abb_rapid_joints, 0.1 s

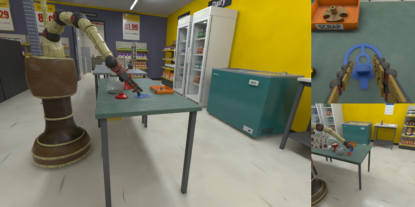R joints 55 56 32 49 70 37 69, 641 -597 792, 69 0 -73, -1 -100 -1, 47. Torso joints 249. Base. Camera 297 -1725 1050, 38 87 -29, 92 -39 4
MoveAbsJ [54.8,56.1,31.8,48.9,70.2,36.6,69.1], vmax, fine, tool0;
g_MoveTo 46.8;
Set_torso [248.6];
Set_base [0.0,0.0,0.0];

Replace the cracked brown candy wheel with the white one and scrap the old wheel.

MoveAbsJ [54.6,57.6,31.8,47.8,71.1,36.2,68.4], vmax, fine, tool0;
